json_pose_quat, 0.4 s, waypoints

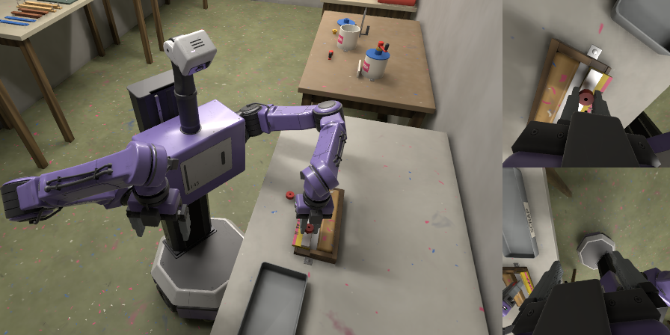R 360 -280 227, 0 0 -100, -72 -69 0, 94. L 506 80 63, 0 0 -100, -65 -76 0, 26. Base. Camera 822 -431 871, -53 48 -70, 66 75 1
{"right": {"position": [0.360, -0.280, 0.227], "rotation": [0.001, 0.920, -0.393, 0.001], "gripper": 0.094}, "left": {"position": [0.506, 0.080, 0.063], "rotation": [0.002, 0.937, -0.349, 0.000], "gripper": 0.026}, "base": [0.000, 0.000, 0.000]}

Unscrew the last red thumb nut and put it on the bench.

{"right": {"position": [0.361, -0.280, 0.227]}, "left": {"position": [0.466, 0.055, 0.079], "rotation": [0.000, 0.785, -0.619, 0.001], "gripper": 0.000}}
